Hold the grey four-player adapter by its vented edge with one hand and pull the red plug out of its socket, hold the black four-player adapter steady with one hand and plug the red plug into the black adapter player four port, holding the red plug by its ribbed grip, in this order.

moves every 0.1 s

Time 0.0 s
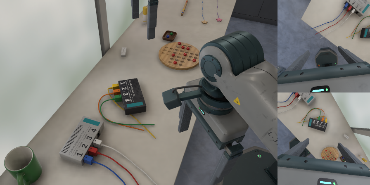C546 R506614435500600500463500593128e572526486 L535625321500600500463500593128e586581257

R502499499500500500492 L501499499
R504503500500496503500 L498500500499502502500e500496500
R508511501500491508476 L493502502499505504479e499489502
R517525503499484514500 L485507506498508507500e499481503
R528542504497478519485 L476512510497510510486e496479509
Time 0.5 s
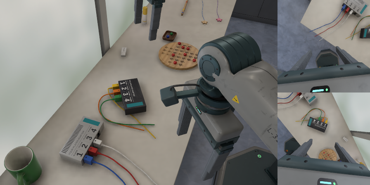C546 R507617436494600500456497590100e575528490 L533626322497600499467500594107e586578257

R532548503495477520500 L471513512497510510500
R531546500494479517500 L473512511498509509500
R526539497494482514500 L476510509498508507500
R524535496495485512488e524555535 L478510507499507507488
R523534495495486512500e524536525 L480509507499506506500
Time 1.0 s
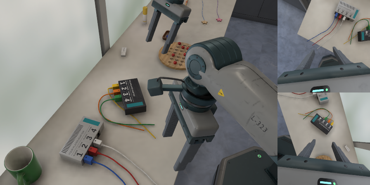C546 R519637437471595487433489574073e588551511 L521631327484599497480500598080e584575261

R522534495495487511500e522507514 L481509508499505506500
R523534496494487511500e519487505 L482509508499505506500
R523535497494486510500e515482501 L481510507499505506489
R522540492492482510500e509496503 L476512510499507507500
R519544485492477510494e502516506 L470514513499508508489
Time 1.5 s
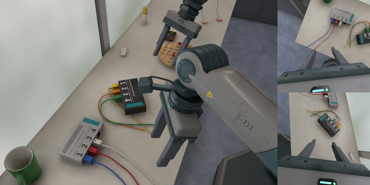C546 R527652435461587472421484560073e596550514 L513636330476597497488500599059e582578265

R508537479495475506500e491534505 L469515513500508508500
R495525476501475501500e484554506 L471514512500508508500
R484513473505476498490e481579505 L474513511500507507490
R481505474507478496500 L478511509500506506500
R482502476507480496500e483615495 L482509508500505506500
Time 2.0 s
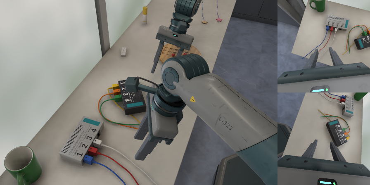C546 R523661425472588462406483530057e591573517 L501642335468595499498500600049e579582271

R482500478506482497500e480612483 L484507507500504505500
R482499477506483498500 L486507507500504505500
R480499475506484498492 L485508506500504505489
R474499471508482498500 L482510508500505505500
R468499467509479498500 L479511509500506506500
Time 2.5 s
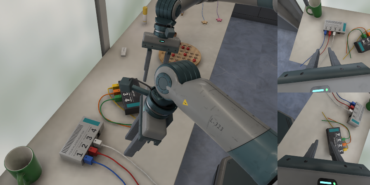C546 R514661416484592464401485505049e580610507 L494645338462592501504500600038e578585274

R462499463511476499493 L476513511501506506484
R455498458513472500500 L472515513501507508500
R449497453514468501493 L469518515501509509500
R444496449515466502500 L466520516501510510500
R441496448515466504484 L465521515501510510500
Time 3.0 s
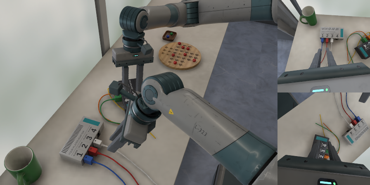C546 R494661399498597477408489462022e554622476 L482653344453588507516500599022e577591280

R440496448515466505500 L466522516502510510500
R439497449515466507500 L467522516502510511500
R437497450515466509500 L469524517503511511500
R436498450514466511500 L471525515503510511500
R436500450513465512500 L478523512503509510500e501522516
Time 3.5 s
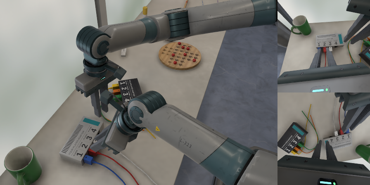C546 R468661378497600495438494422019e535612439 L468663351443581518530500596022e576600289

R436502451512464514500 L485519508502508508500
R439505454511464515500 L493511504502505506500
R445507459510465516500 L498505502
R458510470508470515500
R472511481505476512500
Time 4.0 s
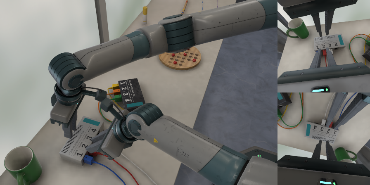C546 R447664361480598503481499402019e531601408 L465667352440577523535500594022e577605290

R485509492503485509500
R493506498
hold
hold
hold
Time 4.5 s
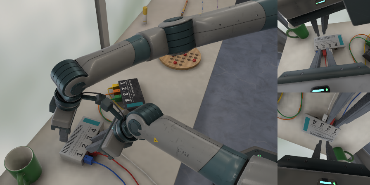C546 R444666360474597503491500400019e532602407 L465667352440576523535500594022e577605290

hold
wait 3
R503498500 L503498500
R504497500 L503497500
hold
hold
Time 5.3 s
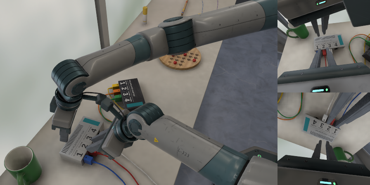C546 R444666360474596503491500400019e532603407 L465667353440576523535500594022e577605290

hold
R503505500 L503502500
R503511500500499499500 L503505500499500500500
R503515500 L503510500
R503515500 L502513500
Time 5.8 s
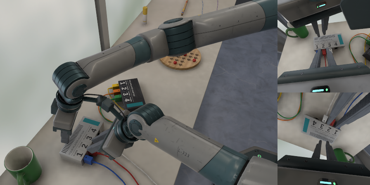C546 R444668360475597503491500400019e532604407 L466668353440577522535500594022e577605290

R502515500 L502515500
R502515500 L502516500
R502515500 L502515500
R502517500 L502513499
R501518500500500500500 L501510499
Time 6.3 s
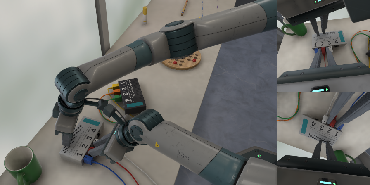C546 R444672360474597502491500400019e532606406 L466674353439577522535501594021e577609292

hold
hold
L500502500500500499479
hold
R502518500
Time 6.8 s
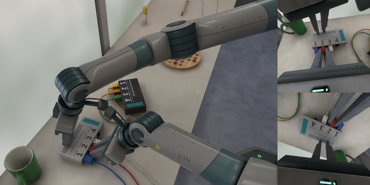C546 R444672360474597502491500400019e533605404 L466676352439577522535501594016e578610293

hold
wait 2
R502521500
R501523500
R501524501 L502501500
R501524502 L505501499
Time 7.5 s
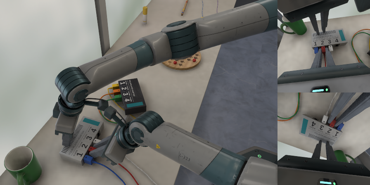C546 R444672360474597502491500400019e533605404 L466676352439577521534501594016e578610293

R500524503 L509501497
L512501496
L515501495
L517501494
R501524501 L519502493e506499475
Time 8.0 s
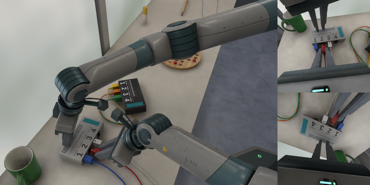C546 R444672360474597502491500400019e533605404 L471676351440577522535501594016e579611287

R501522500 L523503492501500500500e508500469
R502512500 L523504491e508502471
R502501500 L520505493
R502492500 L513504495
R503484500 L508501498500500499511
